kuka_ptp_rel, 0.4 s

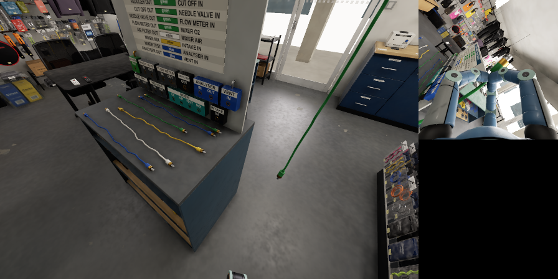R joints 35 -5 71 106 89 -17, 449 31 663, 52 84 16, 68 -52 51, 0, tips 0 -6 134, 7 4 128, -4 10 135. Torso joints 149. Base. Head 12 44. Camera 63 227 543, 71 15 -69, 21 -98 0

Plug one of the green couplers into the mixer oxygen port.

PTP_REL {A1 0.00, A2 -0.11, A3 0.10, A4 0.00, A5 0.00, A6 -0.02}
GRIP(14.8)
SET_base({forward -39.2, left 71.3, turn_left -6.39})
